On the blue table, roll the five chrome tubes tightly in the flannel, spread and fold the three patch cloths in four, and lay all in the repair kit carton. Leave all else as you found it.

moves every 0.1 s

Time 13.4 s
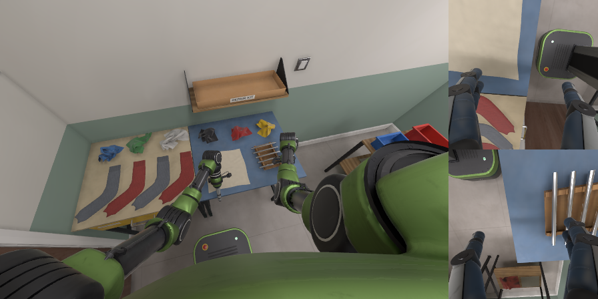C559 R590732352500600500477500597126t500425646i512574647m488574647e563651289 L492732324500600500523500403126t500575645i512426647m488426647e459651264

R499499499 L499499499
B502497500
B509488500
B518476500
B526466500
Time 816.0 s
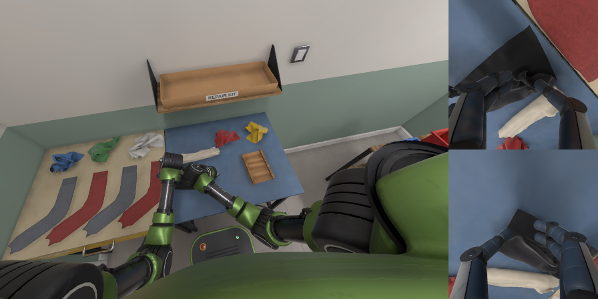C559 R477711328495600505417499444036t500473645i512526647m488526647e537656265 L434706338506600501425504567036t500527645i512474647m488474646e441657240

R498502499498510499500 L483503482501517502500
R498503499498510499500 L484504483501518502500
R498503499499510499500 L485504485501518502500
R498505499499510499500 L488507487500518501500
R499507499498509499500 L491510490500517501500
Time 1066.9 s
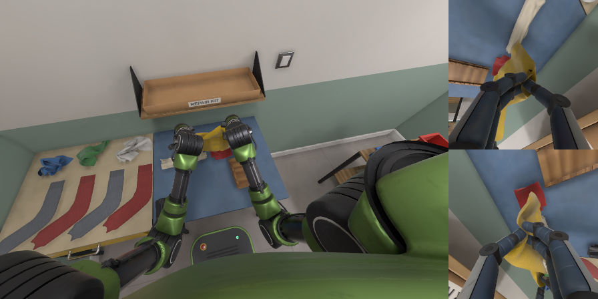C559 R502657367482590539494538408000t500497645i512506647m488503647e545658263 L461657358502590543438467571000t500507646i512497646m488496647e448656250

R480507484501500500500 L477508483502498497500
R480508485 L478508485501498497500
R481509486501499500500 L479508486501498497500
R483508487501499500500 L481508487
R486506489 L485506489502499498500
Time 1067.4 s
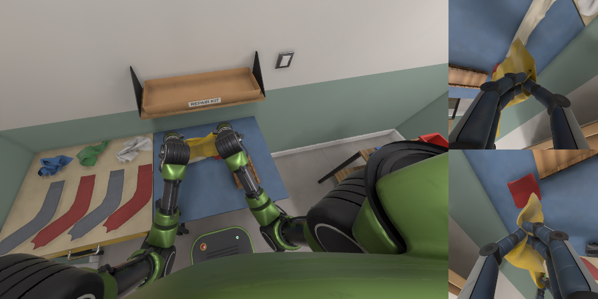C559 R493661361482590540494540408000t500497645i512506647m488503647e546658260 L451661352505589545434469569000t500507646i512497646m488496647e444657240

R490504492501500500500 L489505491
R494502495
hold
hold
hold
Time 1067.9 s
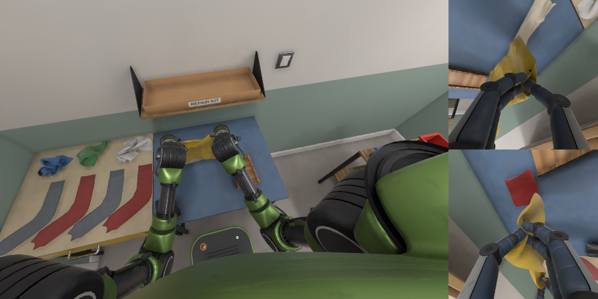C559 R491662360482590541494540409000t500497645i512506647m488503647e546658259 L448662350506588546434469568000t500507646i512497646m488496647e443658237

hold
L500499499
hold
hold
hold
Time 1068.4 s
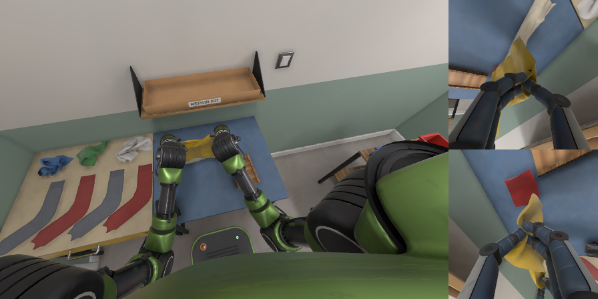C559 R491662360482590541494540409000t500497645i512506647m488503647e546658259 L448662350506588546434469568000t500507646i512497646m488496647e443658237

hold
hold
hold
hold
hold
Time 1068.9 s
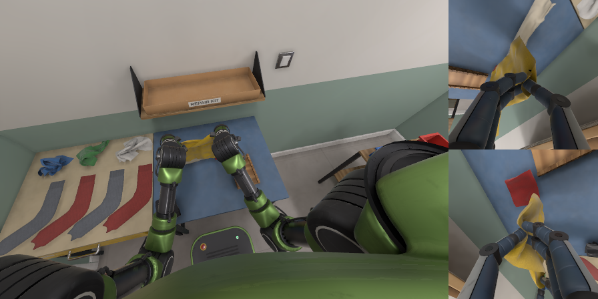C559 R491662360482590541494540409000t500497645i512506647m488503647e546658259 L448662350506588546434469568000t500507646i512497646m488496647e443658237

hold
hold
hold
hold
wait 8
R501502498 L500502497
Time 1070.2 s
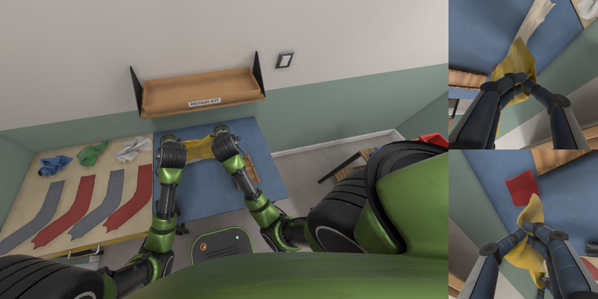C559 R491662360482590541494540409000t500497645i512506647m488503647e546658259 L448662350506588546434469568000t500507646i512497646m488496647e443658237

R502506496 L500506495500499500500
R503510493501499499500 L500510492499499500500
R503514490 L501514489499499500500
R504516487 L501516487499499500500
R504517486500499499500 L501517485499498500500
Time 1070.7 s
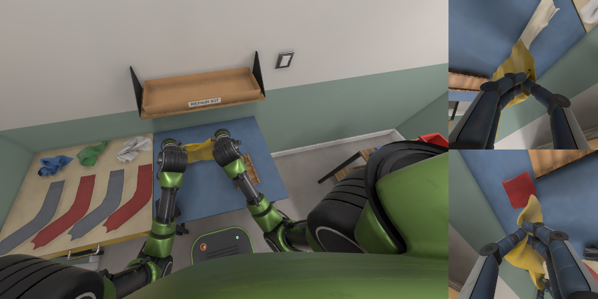C559 R492667357482589541496541409000t500497645i512506647m488503647e549658255 L448667347505589545433469568000t500507646i512497646m488496647e443658232

R504518484 L502517484499498500500
R504517483500499499500 L503517484498498500500
R504517482 L504517483
R505515482501499499500 L504515482497498500500
R504515481 L504514481
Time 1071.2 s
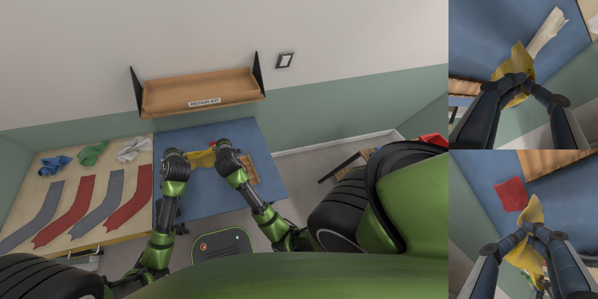C559 R493675350483590541497541409000t500498645i512506647m488503647e555658248 L449675340504590543431471567000t500507646i512497646m488496647e441658225

R505514480501499498500 L505513481497498500500
R504513480 L505514480497498500500
R504513480 L504514480497498500500
R505514480500499499500 L504514480497498499500
R505514480 L504513481497498499500
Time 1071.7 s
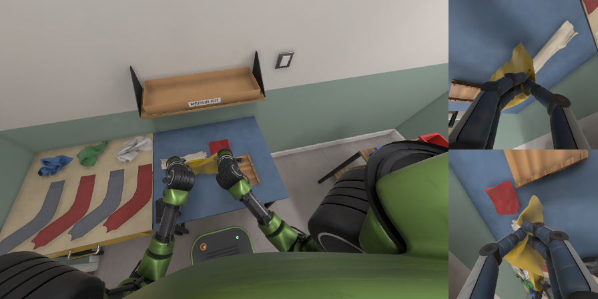C558 R497677346484590541500542409000t500498645i512506647m488503647e565653246 L454677336503592539429474565000t500507646i512497646m488496647e442654222

R505513480500499499500 L505513480496498499500
R505513480500499499500 L505513480496498500500
R504513480500499498500 L505513480496498500500
R505514480500499498500 L504513481496498500500
R504514480500499499500 L504513481496498500500
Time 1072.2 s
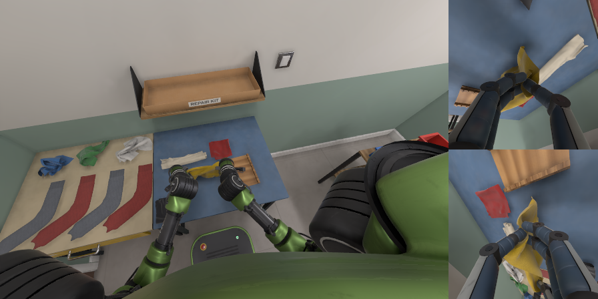C558 R499682338485590541502542409000t500498645i512506647m488503647e573651242 L455683328502594535427478564000t500507646i512497646m488496647e440653217

R505515481500498499500 L504514481496498499500
R504515482501498499500 L504515482496497499500
R504516483 L504516483496497499500
R503516484501499498500 L504517483496497500500
R503517485500499498500 L504517484495497500500
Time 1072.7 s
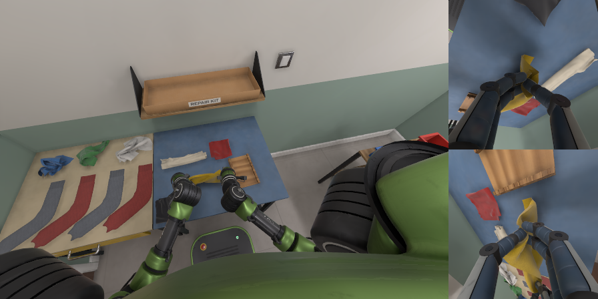C558 R501690330486590542505543410000t500498645i512506647m488503647e580648240 L457690320502596529424483562000t500507646i512497646m488496647e437652214

R503518485500499498500 L503518485495497500500
R503518486500499498500 L503518486495497499500
R503519486500499498500 L503519485495498499500
R503519487501498498500 L503519486495498499500
R503519487 L503519486495497500500
